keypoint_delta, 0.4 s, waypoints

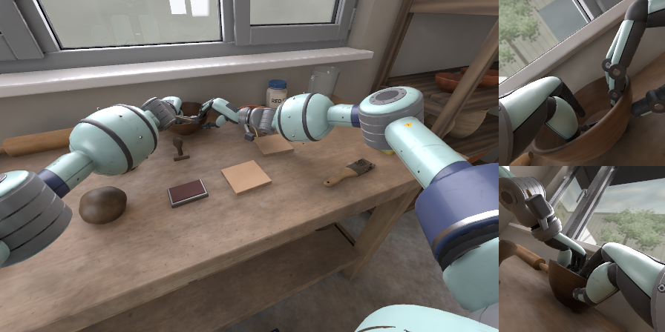R -153 309 628, -78 59 22, -53 -81 26, 5, tips 16 35 124, 22 55 126, 4 54 125, -12 57 122. L -237 323 663, -9 85 53, 15 53 -83, 8, tips 15 -30 124, 15 -63 125, 6 -43 74, -10 -41 66. Camera 363, 0 62 79, 100 -1 0

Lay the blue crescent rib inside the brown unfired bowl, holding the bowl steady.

R500500500498496501503504499t501507498i500495498m500500500r500499499 L505427451497489521496478524t500500500i500500500m500500500r500500500
